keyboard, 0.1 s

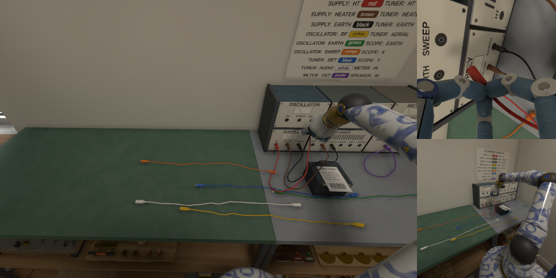R 396 445 587, 6 80 60, -31 59 -75, 1, tips 0 -9 131, 9 2 133, -7 1 133. Base. Head 1 39. Camera 620, 0 63 78, 100 0 0

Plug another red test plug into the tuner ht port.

> d26 r3 w7 q2 j1 x1 index -1 -1 -1 middle 1 0 -1
